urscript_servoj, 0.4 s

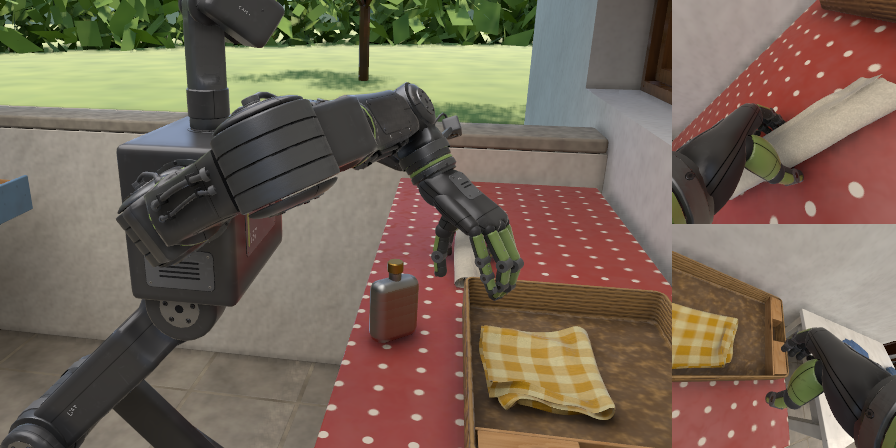R joints 126 43 -103 123 -98 95 -78, 430 -175 235, -1 -1 -100, 89 -45 -1, 70, tips 15 4 124, 21 89 126, 4 89 125, -13 90 121, -28 92 108. L joints 98 87 -115 103 72 -37 24, 459 461 19, 2 -1 -100, -100 2 -2, 77, tips 15 -1 125, 21 -92 126, 4 -93 125, -13 -93 122, -28 -94 107. Torso joints 342. Base. Camera 384 -926 565, -16 93 -33, 98 17 1
servoj([2.1920, 0.7490, -1.7975, 2.1390, -1.7042, 1.6632, -1.3600]) # right
rq_move(68) # right
set_thumb([0.015, 0.004, 0.124]) # right
set_index([0.021, 0.089, 0.126]) # right
set_middle([0.004, 0.089, 0.125]) # right
set_ring([-0.013, 0.090, 0.121]) # right
set_little([-0.028, 0.092, 0.108]) # right
servoj([1.7149, 1.5221, -2.0052, 1.7918, 1.2556, -0.6528, 0.4155]) # left
rq_move(51) # left
set_thumb([0.015, -0.001, 0.125]) # left
set_index([0.021, -0.092, 0.126]) # left
set_middle([0.004, -0.093, 0.125]) # left
set_ring([-0.013, -0.093, 0.122]) # left
set_little([-0.028, -0.094, 0.107]) # left
set_torso([0.342])
set_base([0.000, 0.000, 0.0000])

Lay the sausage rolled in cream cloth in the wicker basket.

rq_move(69) # right
set_thumb([0.015, 0.005, 0.125]) # right
set_index([0.021, 0.090, 0.126]) # right
set_little([-0.027, 0.091, 0.108]) # right
servoj([1.7153, 1.5230, -2.0047, 1.7905, 1.2577, -0.6527, 0.4124]) # left
rq_move(75) # left
set_thumb([0.015, -0.005, 0.125]) # left
set_index([0.021, -0.087, 0.126]) # left
set_middle([0.004, -0.085, 0.125]) # left
set_ring([-0.013, -0.086, 0.122]) # left
set_little([-0.027, -0.080, 0.109]) # left
